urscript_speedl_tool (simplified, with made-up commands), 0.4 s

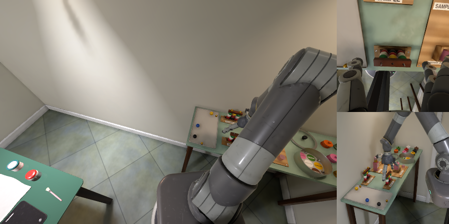R 463 777 437, 1 100 -1, 95 -2 -30, 152, tips 0 -92 176, 30 125 157, 0 91 178, -30 125 157. Base. Camera 894, 0 78 63, 100 0 0

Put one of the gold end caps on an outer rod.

speedl(in_tool([-0.006, -0.016, -0.030, 0.00, 0.01, -0.47]), a=5)
rq_move(25)
set_thumb([0.000, 0.032, 0.001])
set_index([0.000, 0.000, 0.000])
set_middle([0.000, -0.029, 0.000])
set_ring([0.000, 0.000, 0.000])
set_base([0.000, 0.000, 0.000])
